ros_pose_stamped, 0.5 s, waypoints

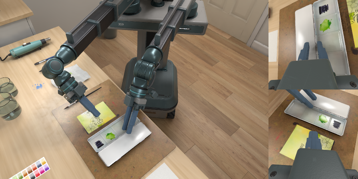R 793 -208 52, 31 67 -67, 91 -42 1, 0. L 837 -79 35, 63 -20 -75, -65 -67 -37, 20. Camera 1222 -11 735, -64 -7 -76, -11 99 1
right_pose: {position: {x: 0.7934, y: -0.2082, z: 0.0525}, orientation: {x: -0.768, y: -0.495, z: -0.342, w: 0.217}}
right_gripper: {position: 0.0000}
left_pose: {position: {x: 0.8367, y: -0.0790, z: 0.0349}, orientation: {x: -0.842, y: 0.406, z: -0.352, w: 0.050}}
left_gripper: {position: 0.0200}

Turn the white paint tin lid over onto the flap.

right_pose: {position: {x: 0.7952, y: -0.2050, z: 0.0484}, orientation: {x: -0.770, y: -0.501, z: -0.332, w: 0.213}}
left_pose: {position: {x: 0.8245, y: -0.0969, z: 0.0414}, orientation: {x: -0.841, y: 0.390, z: -0.375, w: -0.012}}
left_gripper: {position: 0.0160}
